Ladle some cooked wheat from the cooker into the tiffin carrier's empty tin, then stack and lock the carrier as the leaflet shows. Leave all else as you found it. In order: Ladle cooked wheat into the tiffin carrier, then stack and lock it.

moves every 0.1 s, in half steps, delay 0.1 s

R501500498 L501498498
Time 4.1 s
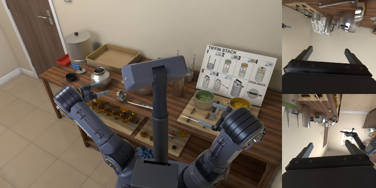C539 R565698450431515571432519429110e568634368 L435698509590509544455516588110e415648428

R501496498 L501494498
R502486499e500488500 L502486499e500488500
R500474500e502472501 L500474500e498474501
R501464498e502460501 L499462498e498462501
R501456498e498458499 L501454498e502458499
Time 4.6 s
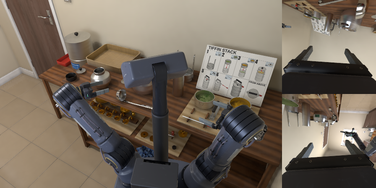C539 R565694450431515571432519429110e568631368 L435694509589509544455516588110e415645428

R501446498e489460493 L501446498e505456496
R501450498e492460494 L501450498e503456497
R499458498e500460500 L501458498e500460500
R500460500e502460501 L502460499e499460502
R502458499e502458499 L500458500e501458502
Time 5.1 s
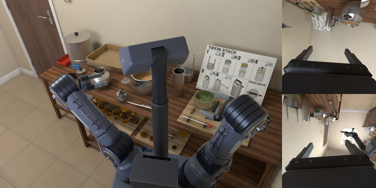C539 R565681450431515571432519429110e567620367 L435681509590509544455516588110e416633427

R501460498e500460500 L499458498e500460500
R501458498e500460500 L501456498e499460498
R501462498e502460501 L501462498e498460501
R502460499e501460502 L502460499e500460500
R500460500e501460502 L502460499e500460500
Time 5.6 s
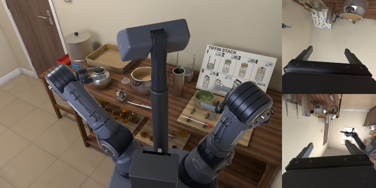C539 R565671450431515571432519429110e567609367 L435671509589509544455516588110e416622427

R501460498e502460499 L501460498e500460500
R501460498e502458499 L501458498e500458500
R501458498e500458500 L501456498e500458500
R501464498e503458503 L502462499e499460502
R501472498e511458509 L502472499e495466504
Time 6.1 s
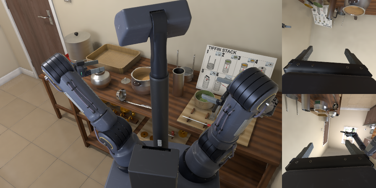C539 R565658450431515571432519429110e567597367 L435658509590509544455516588110e416611427

R502486499e509474508 L501486498e495480504
hold
hold
hold
hold
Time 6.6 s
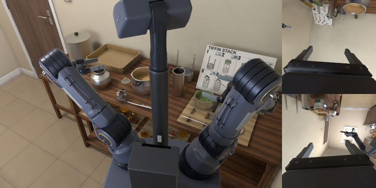C539 R565656450431515571432519429110e568592368 L435656509590509544455516588110e415606428

hold
B501502499
B503508496
B506517491
B509527486
R494498502 L494500502 B512535482
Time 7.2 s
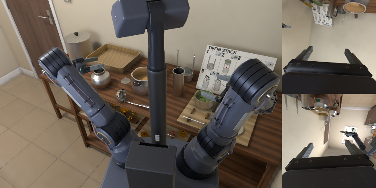C539 R563656451432514572431519430110e565592369 L434656512590509542457516589110e412606431

B515542478
B517548475
B520555471
B522559469
B523561469
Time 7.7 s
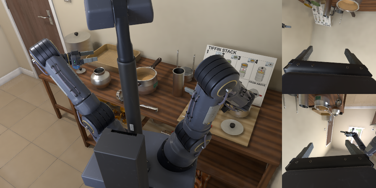C539 R547656459438514577425519437110e541592378 L424655531593509534465516592110e395606453

B524564467
B523563467
B523562467
B522561468
B521557470
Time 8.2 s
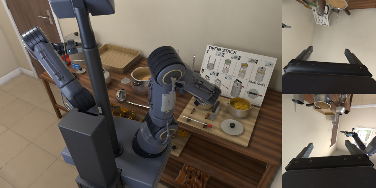C539 R527656473447515584418519445110e510592394 L413656558597509524475516595110e374606486

B519552473
B517546476
B513537480
B511531483
B507522489
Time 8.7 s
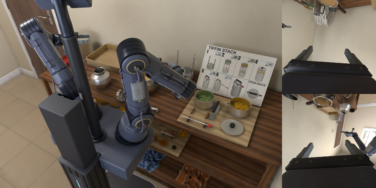C539 R510656487456515589413519454110e486592409 L406656584599509513485516598110e360606515

B504513494
hold
hold
hold
hold
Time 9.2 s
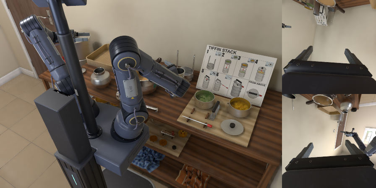C539 R506656491459515590412519457110e481592413 L404656590599509510488516598110e358606521

hold
hold
hold
R498510501498498501460 L512502498501498502460
R494522508498496499460 L525506501499498502460
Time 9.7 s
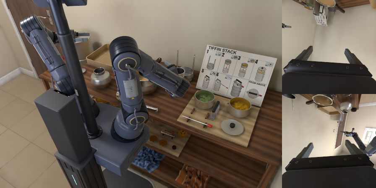C539 R506656491459515590412519457110e481592413 L404656591599509510488516598110e357606521

R488542516493492496460 L545510503499496504460
R480560525490488495460 L564516506498492507500
R476578532488486495460 L583522506498488509500
R476592537484484494471 L596526507499488511460
R472596538483482493500 L601526509498488513464
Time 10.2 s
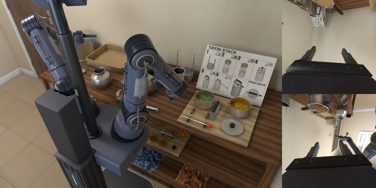C539 R502670497452522585417518448060e497593416 L419660592598514516481517597081e360604520

R470598538483482493500 L601528509498486513500
R472598538483482493500 L601528509498486513500
R472596538483482491500 L601528509497486511500
R472596540483484491500 L601528509499484511500
R472596538483484493500 L598526508501484510500
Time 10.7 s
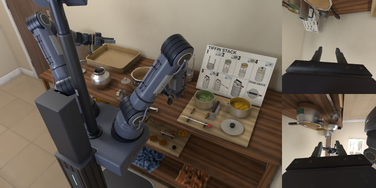C539 R495694507441536572427514433045e527603434 L444667594593524526470516594045e365604524

R471594536485482492500 L599524510500486508500
R473592535485482492500 L597526510500484508500
R474590537483484493500 L595526509500484508500
R475588535483484493500 L594526507500484506500e580506538
R478578530488486493500 L594526507502484506500
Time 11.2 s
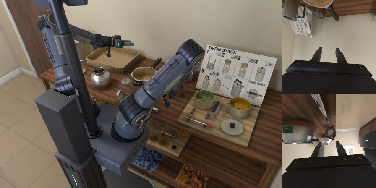C539 R487721518433550554441507420045e543622459 L472675597586532539455513588045e374609537

R482568524489488493500 L597522509504484505500
R487548519492492494500 L593522512506482505500
R489530512495496497500 L595526511506480505500e652500479
R495514504498498499500 L587524511505480503500e667500452
L574516509505484503500e673504423
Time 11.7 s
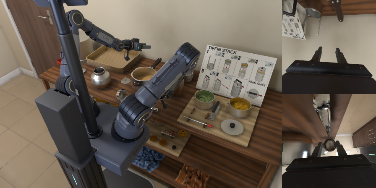C539 R482740526430559540451501413045e542634476 L500683600577535553441509580045e407608538

L563510508504486501500e669520403
L566512511506484500500e675552387
L575512513507482502500e675588374
L587512511509482502500e661620376
L591510510508482500500e625636402
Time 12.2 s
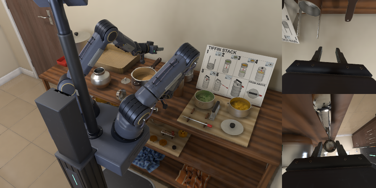C539 R482740526430559540451500413045e542634477 L521689603567536565430505571045e453619510

L592514508508482500500e587632436
L585516506508484500500e555610469
L566514505506486498500e533584492
L541508504504490499500e518554503
L523506501
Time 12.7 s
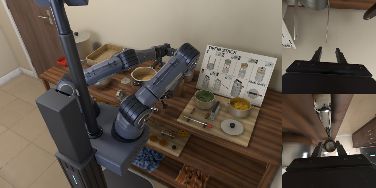C539 R482740526430559540451500413045e542634477 L543694605557532576420501559045e474648496

L508500500502498499500
hold
hold
hold
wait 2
R496498499 L496498499
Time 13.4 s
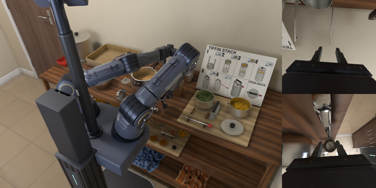C539 R482740526430559540451500413045e542634477 L547695605555531578418500557045e475652496

L494496500
hold
hold
hold
R498508501 L501506504
R498520501 L505518509
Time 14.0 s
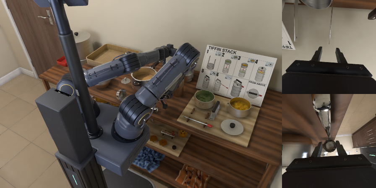C539 R482740526430559540451500413045e542634477 L547694605555531578418500557045e475651496

R498532501 L509530516
R498540501499498498500 L513534521
R498536501 L514540525
R498524499 L512538526
R498510499500500500500 L508530519
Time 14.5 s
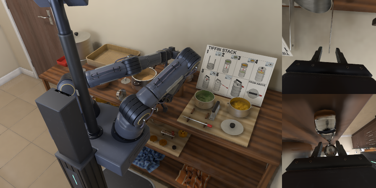C539 R482748527430560539452500413045e544642480 L550702609555531578418500557045e476660502

L505520511500502500500
L501508504
L498502501
hold
R498500499500500500460 L498498499500500500460
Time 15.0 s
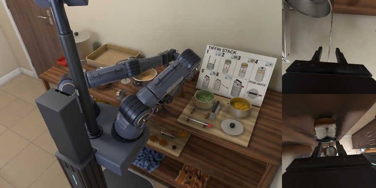C539 R482750527430560539452500412045e545643480 L552708613555531577419500558045e475666507

R498500499500500500460 L496498499500500500460
R498498499500500500460 L496496499500500500460
L498496499500500500460
R498500501500500500460
R498500501
hold
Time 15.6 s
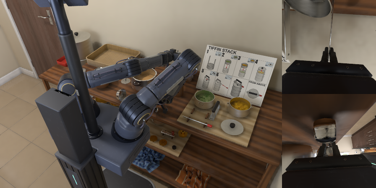C539 R482750527430560539452500412015e545644480 L552708613555531577418500558003e475666507

hold
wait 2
R494490502 L498488499
R490476503499500498500 L498472499
R489454505500496494500 L491446497501504498500
R496434507501492489500 L479426494499510496500
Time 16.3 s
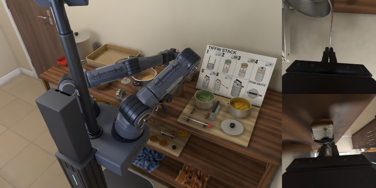C539 R481748527430560538452500413014e544641480 L552706613555531578418499558003e475663507

R514418506498486480500 L462414491499520498500
R532410503497482470500 L444412488499530498500e458386513
R542408502497480463500 L433416485499536498500e444388521
R548408500497478461500 L428424482499538498500e434400530
R550406500497478461500 L421432482501538498500e431414533
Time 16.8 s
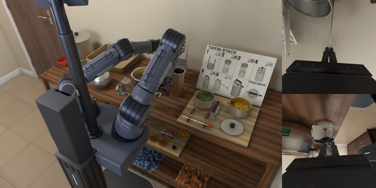C539 R487727528441576528465508407014e523613475 L541685610570531564433500574003e466636509

R551406501497478461500 L416442479501538498500e433428533
R551406503497478461500 L408454480499538498500e436444536
R550408508499476461500 L404468479499538498500
R549408519500474458500 L396482479499536498500
R543412531504472457500 L391492478499536498500
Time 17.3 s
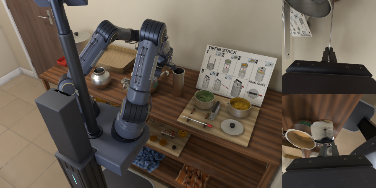C539 R500704529466592516487512402014e503597461 L521672606587531538460500592003e448616517

R534420544506470458500 L389500479499536498500e450494548
R527428555509466460500 L391506478501536498500e457504551
R518442566512466463500 L393510478502536499500e458510554
R508452575515464466500 L393512478500536500500e458514554
R499462586515462468500 L404514479499532498500e463518551
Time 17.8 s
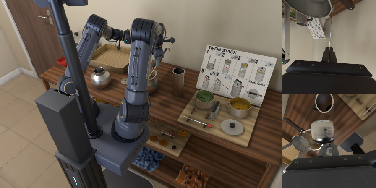C539 R510682540500599516522515404014e495595460 L492672600595531507493500600003e434614530

R491470597518462470500 L417512481499528498500e470520545
R482482599519462473500 L442508488499520498500
R478488601520462477500 L464506492498512501500
R478494592520466482500 L484504494
R479496577516470485500
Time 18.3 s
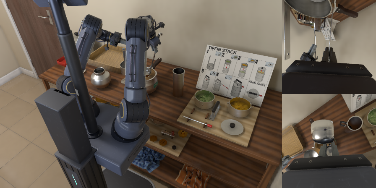C539 R508675568520591536562517423014e489598472 L470675596594531483518500598003e426617539

R486496552511480488500
R492498530507488494500
R497498511
hold
hold
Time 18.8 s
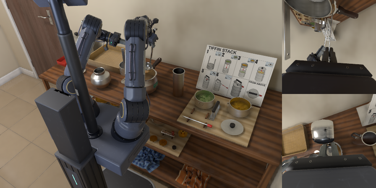C539 R505674582521586547575516436014e487602479 L469676596593531482519500598003e426617540

hold
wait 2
R502498493 L503498495
hold
L503496495
hold
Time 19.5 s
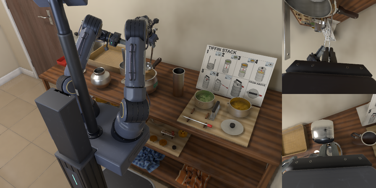C539 R505674582521586547575516436014e487602478 L470676596593531482519500598003e426617540

hold
R501510496501500502500
R502526493503500503500
R505550488506500505500
R506570486509500508500
R507582483509500510500
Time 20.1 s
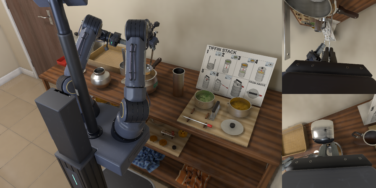C539 R506680581520585549575519436014e488602479 L470676596593531482519500598003e426617540

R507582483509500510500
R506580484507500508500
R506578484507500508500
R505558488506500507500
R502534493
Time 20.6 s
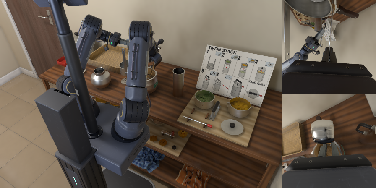C539 R508703577513582556572531438015e492606483 L470676596593531482519500598003e426617540

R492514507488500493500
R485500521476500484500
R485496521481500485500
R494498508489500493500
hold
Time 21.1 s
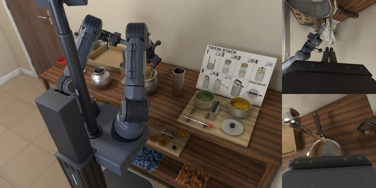C539 R506708581518586547574520436000e486610490 L470676596593531482519500598003e426617540

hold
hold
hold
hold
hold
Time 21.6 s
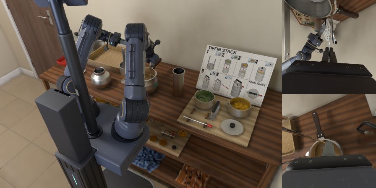C539 R506708581519587546574518436000e486611490 L470676596593531482519500598003e426617540

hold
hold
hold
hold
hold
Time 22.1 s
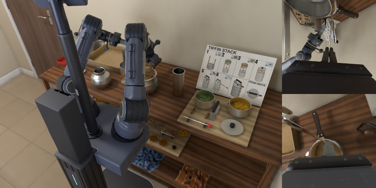C539 R506708581519587546574518436000e486611490 L470676596593531482519500598003e426617540

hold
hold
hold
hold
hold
